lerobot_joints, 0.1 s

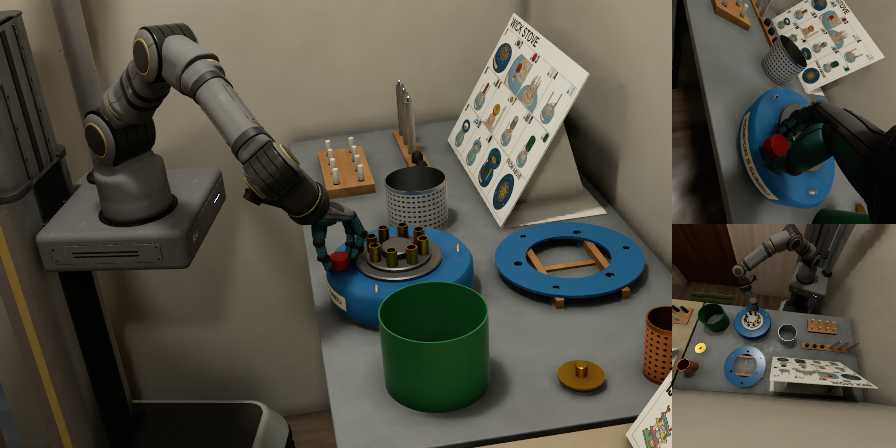R joints 34 43 -13 76 49 72 -112, 480 -250 78, 1 -1 -100, 67 74 0, 34, tips 12 16 104, 20 63 105, 5 62 105. Torso joints 487. Base. Camera 693 -1377 734, -16 87 -46, 99 13 -10
{"j1.pos": 34.4, "j2.pos": 42.6, "j3.pos": -13.2, "j4.pos": 75.7, "j5.pos": 48.9, "j6.pos": 71.8, "j7.pos": -112.3, "grip.pos": 42, "thumb_x.pos": 12.2, "thumb_y.pos": 16.1, "thumb_z.pos": 104.4, "index_x.pos": 19.8, "index_y.pos": 63.0, "index_z.pos": 104.9, "middle_x.pos": 4.8, "middle_y.pos": 62.1, "middle_z.pos": 105.3, "t1.pos": 486.9, "forward.pos": 0.0, "left.pos": 0.0, "turn_left.pos": 0.0}

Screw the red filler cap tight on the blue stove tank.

{"j1.pos": 36.1, "j2.pos": 49.2, "j3.pos": -11.2, "j4.pos": 64.3, "j5.pos": 44.1, "j6.pos": 82.9, "j7.pos": -118.6, "grip.pos": 31, "thumb_x.pos": 13.1, "thumb_y.pos": 21.1, "thumb_z.pos": 104.4, "index_x.pos": 19.8, "index_y.pos": 59.0, "index_z.pos": 104.9, "middle_x.pos": 5.8, "middle_y.pos": 57.2, "middle_z.pos": 105.3, "t1.pos": 486.9, "forward.pos": 0.0, "left.pos": 0.1, "turn_left.pos": 0.0}
